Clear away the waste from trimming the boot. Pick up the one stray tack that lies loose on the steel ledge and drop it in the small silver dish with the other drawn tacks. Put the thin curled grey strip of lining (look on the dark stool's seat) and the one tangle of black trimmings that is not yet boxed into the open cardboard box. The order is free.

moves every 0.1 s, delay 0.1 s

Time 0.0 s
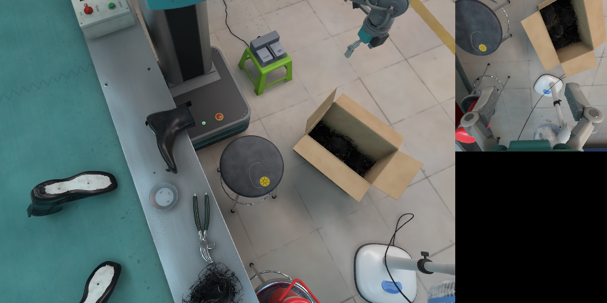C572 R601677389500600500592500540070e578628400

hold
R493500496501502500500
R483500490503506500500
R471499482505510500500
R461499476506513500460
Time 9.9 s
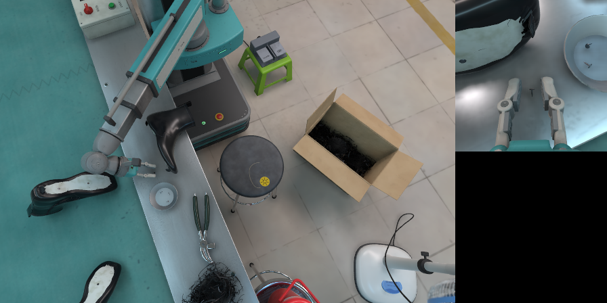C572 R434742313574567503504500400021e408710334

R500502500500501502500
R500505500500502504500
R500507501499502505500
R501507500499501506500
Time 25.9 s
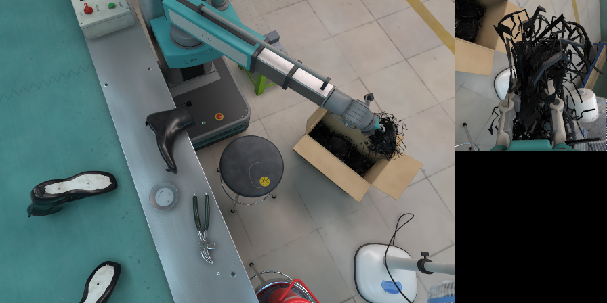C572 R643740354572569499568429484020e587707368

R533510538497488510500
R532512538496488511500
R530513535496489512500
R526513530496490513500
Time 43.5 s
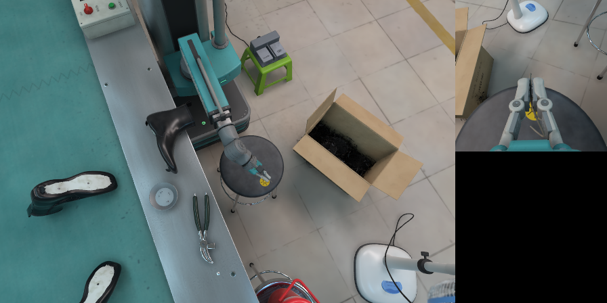C572 R546791319573550453439515422002e501767364

R548488519504494489500
R549491520504493491500
R549493521504493493500
R548495521503492495500
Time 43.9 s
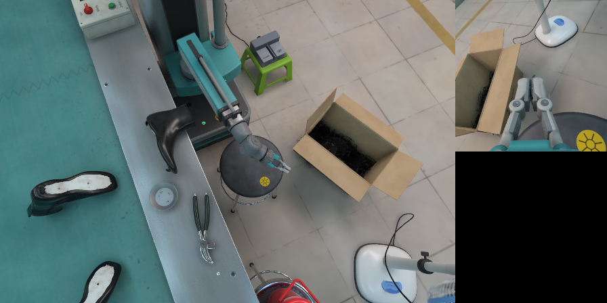C572 R567786327583540462449530419001e514767367

R548497522502492497500
R548499522502492498500
R548500523502491499500
R548501523502491500500
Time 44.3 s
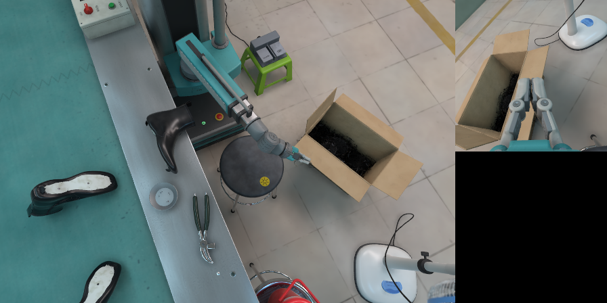C572 R589785337589537473460536416001e530767369

R547502523501491501500
R547503524500491502500
R547504524499491503500
R546505524498491504500
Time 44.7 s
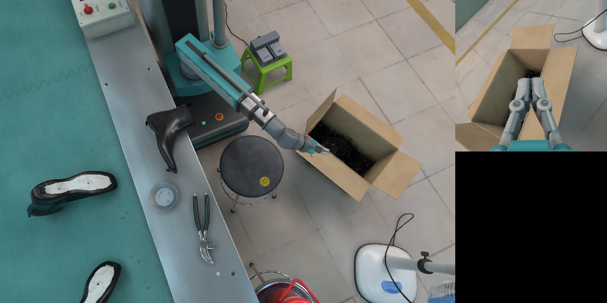C572 R607785346591538484469537412001e548767372

R545507525498490504500
R545508525497490506500
R544510525496490507500
R544511525495490508500
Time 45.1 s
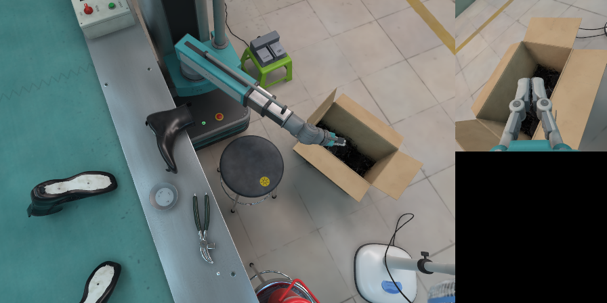C572 R630788358589545497481531407001e567767375

R543514525494490509500
R541515525493489511500
R538517524493489512500
R535517522493490513500
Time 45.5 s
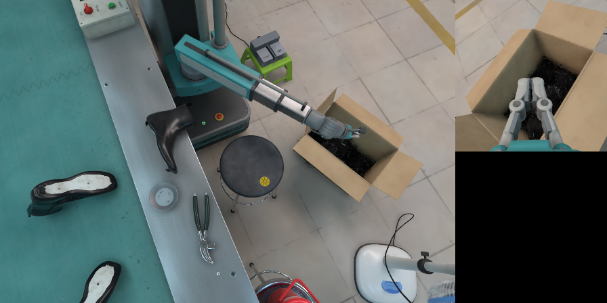C572 R647793368584555505491522403001e588767379

R531517519492490513500
R527517517492490513500
R524518515493491514500
R521517514494491515500
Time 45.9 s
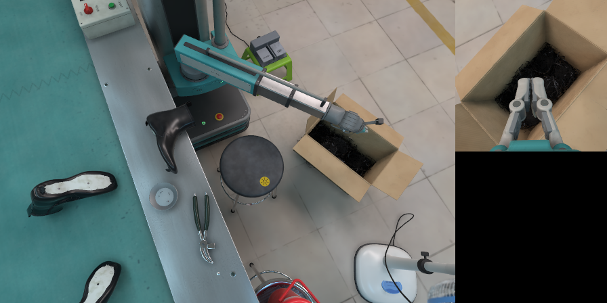C572 R664802378568573509505509400001e608766384

R519515512494492515500
R515512510495493513500
R511510508496494511500
R508508506497496509500
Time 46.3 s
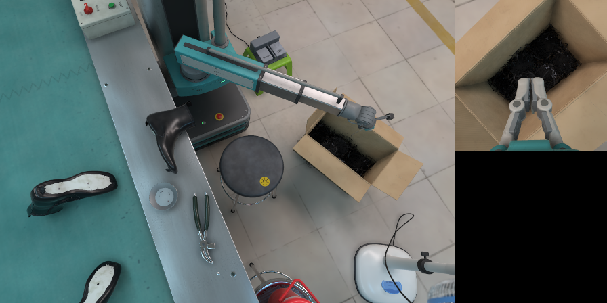C572 R671808383552585509514502401001e625767388

R506505503498498507500
R503502502
hold
hold
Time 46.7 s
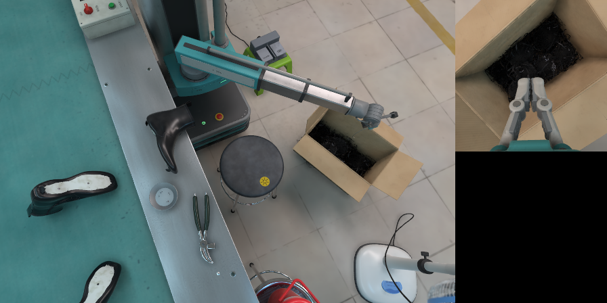C572 R675811386540591508520500402001e632767390

hold
R500501500
R500505500e500505500
R500511500e500511500
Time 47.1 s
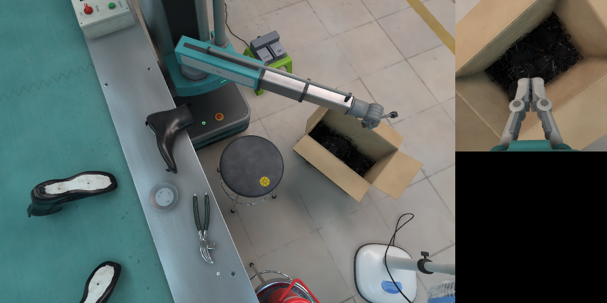C572 R675811386540591508520500402001e632767390

R500517500e500517500
R500523500e502520500
R500527500e503522500
R500528500e503522500
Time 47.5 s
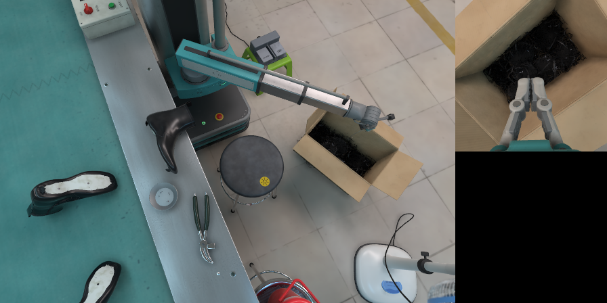C572 R675818386540591508520500402001e632774390

R500528500e502521500
R500526500e501521500
R500527500e501521500
R500526500e501521500
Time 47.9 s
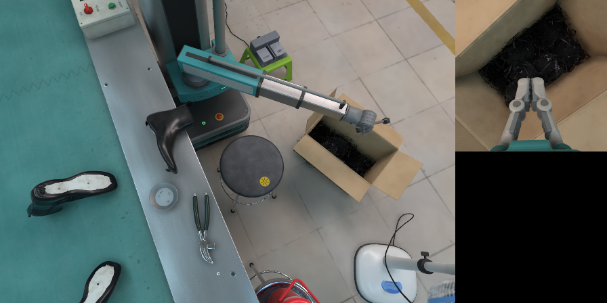C572 R675827386539592508520500402001e632784390

R500527500e501521500
R500527500e501521500
R500526500e501521500
R500526500e500521500
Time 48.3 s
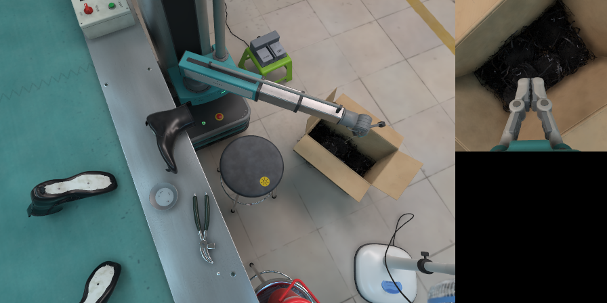C572 R675839386539592508520500402001e632794390

R500527500e501521500
R500525500e500521500
R500521500e498521500
R500514499e498515500
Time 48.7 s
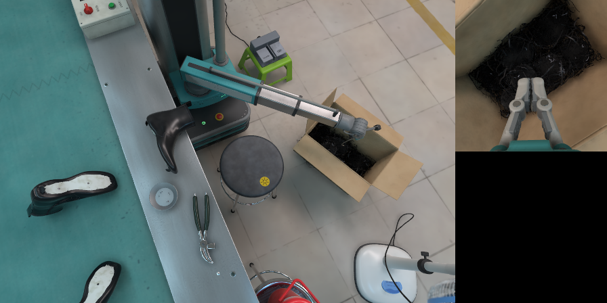C572 R675849386539592508520500402001e632804390

hold
R500499500
hold
hold
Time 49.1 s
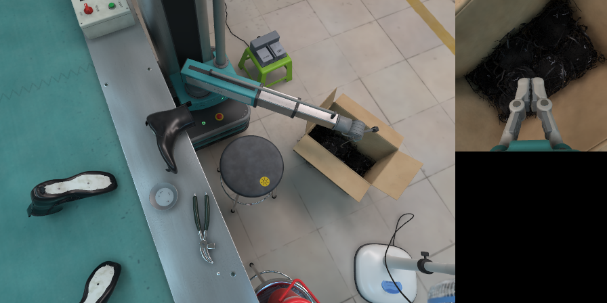C572 R675852386540591508519500402001e632808390

R500500500500499500540
R500500500500499500540
R500500500500500500540
R500500500500500500540
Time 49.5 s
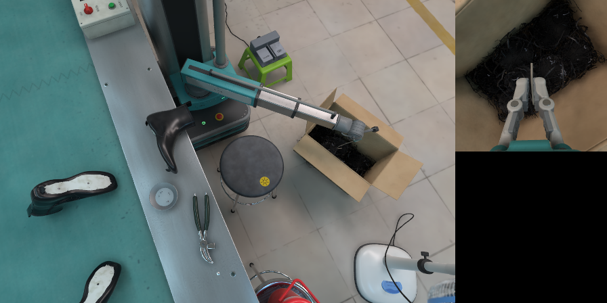C572 R675852386540591509520500402005e632808390

R500500500500500500540
R500500500500500500540
R500500500500500500540
hold
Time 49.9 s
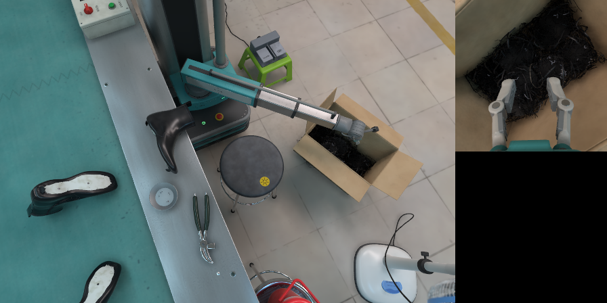C572 R675852386540591509520500402039e632808390

hold
hold
hold
hold
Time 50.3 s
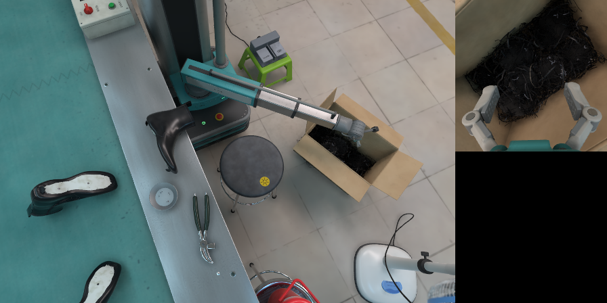C572 R675852386540591509520500402070e632808390

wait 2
R500499500
R500495500e500495501
R500488500e500489501
R500481500e499482501
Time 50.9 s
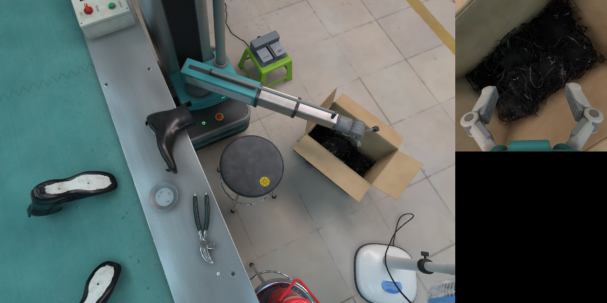C572 R675851386540591509520500402070e632807390

R500475500e498479501
R500471500e496478501
R500472500e497478501
R500473500e498479501
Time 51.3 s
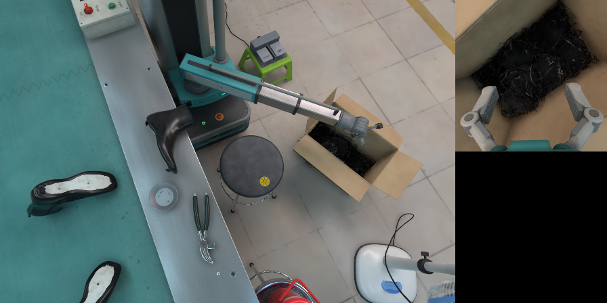C572 R675841386541591509520500402070e631798390

R500473500e499479501
R499474500e499479501
R500473500e499479501
R500475500e500479501
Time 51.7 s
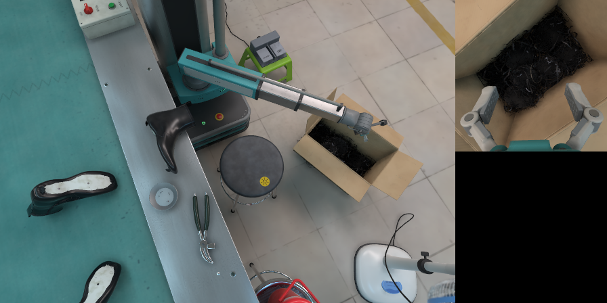C572 R675831386541591509520500402070e631788390

R500481500e502480502
R500490501e502489502
hold
hold
